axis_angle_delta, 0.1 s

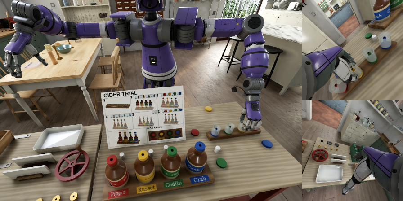R 516 -395 410, 0 0 -100, 100 -6 0, 96, tips 15 -12 123, 21 106 124, 4 106 125, -13 107 122. L 262 571 70, 0 -1 -100, -98 -20 0, 30, tips 15 -23 124, 24 -67 125, 6 -67 125, -10 -41 62. Base. Camera 871 262 643, -74 -26 -62, -30 95 -4

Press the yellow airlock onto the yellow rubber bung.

right position: 0.0 0.0 0.0; thumb: 0.0 0.0 0.0
left position: 0.0 0.0 1.5; gripper: 1.5; thumb: 0.2 -2.8 -0.8; index: -0.2 1.2 -0.4; middle: 0.0 1.3 -0.5; ring: 0.0 0.0 -0.3
